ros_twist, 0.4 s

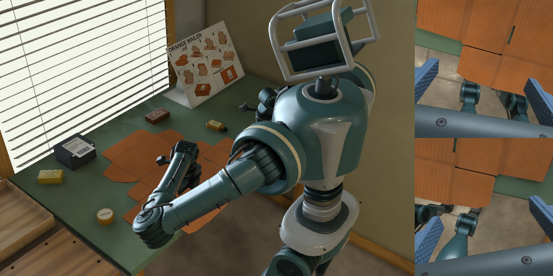R 337 -208 114, 11 11 -99, 42 -91 -5, 110. L 365 173 117, 12 -5 -99, 6 -100 5, 110. Base. Camera -379 972 1165, 50 -62 -60, -78 -63 0

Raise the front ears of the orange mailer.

right_twist: {linear: {x: 0.019, y: 0.090, z: -0.088}, angular: {x: -0.02, y: 0.17, z: -0.90}}
right_gripper: {position: 0.110}
left_twist: {linear: {x: -0.027, y: -0.002, z: -0.088}, angular: {x: -0.01, y: 0.12, z: -0.10}}
left_gripper: {position: 0.110}
cmd_vel: {linear: {x: 0.000, y: 0.000}, angular: {z: 0.000}}
